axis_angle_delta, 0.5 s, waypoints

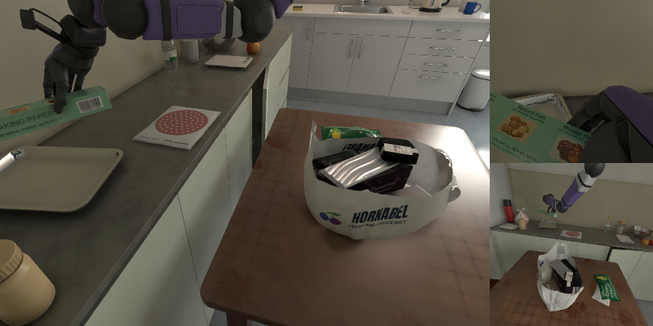R 667 -169 207, 45 15 -88, 16 -98 -9, 43, tips 16 19 122, 21 76 123, 4 77 122, -12 76 120, -28 78 107. Base. Camera 637 515 455, -44 -66 -61, -82 57 -2

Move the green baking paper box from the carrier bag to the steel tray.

position: 0.1 -3.2 -0.1; rotation: -0.17 0.34 -0.92 14.2; gripper: 2.8; thumb: 0.0 2.9 -0.9; index: 0.0 -1.5 -0.3; middle: 0.0 -0.8 -0.2; ring: 0.0 -0.3 -0.1; little: 0.0 -0.1 0.0
base: 0.0 0.0 0.0
